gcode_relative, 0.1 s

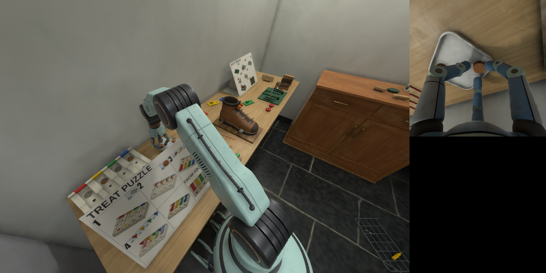R 580 -124 29, 1 0 -100, 81 59 1, 31, tips 0 -24 146, 20 12 146, -21 12 146. Base. Camera 26 147 666, 43 -55 -72, -79 -62 0

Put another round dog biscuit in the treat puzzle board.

G91 G1 X0.1 Y-0.7 Z-3.5 A0.0 B0.0 C0.0 S31.9
